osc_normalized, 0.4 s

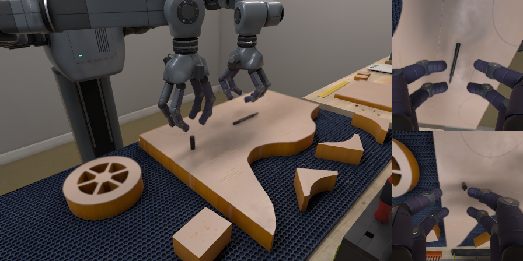R 674 30 160, -1 0 -100, 0 100 0, 48, tips 22 -38 176, 22 29 176, -22 29 176, -22 -29 176. L 634 299 132, -1 0 -100, -98 -18 1, 46, tips 22 38 164, 22 -28 156, -22 -28 156, -22 28 156. Camera 1157 -336 456, -68 55 -48, 64 77 -3

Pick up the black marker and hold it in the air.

[0.050, 0.107, -0.218, 0.000, 0.000, 0.000, 0.73, 0.000, 0.079, -0.019, 0.000, -0.120, -0.031, 0.000, -0.120, -0.031, 0.000, 0.121, -0.031, 0.048, 0.007, -0.255, 0.001, -0.004, -0.277, 0.59, 0.000, -0.056, -0.014, 0.000, 0.000, 0.000, 0.000, 0.000, 0.000, 0.000, 0.000, 0.000]
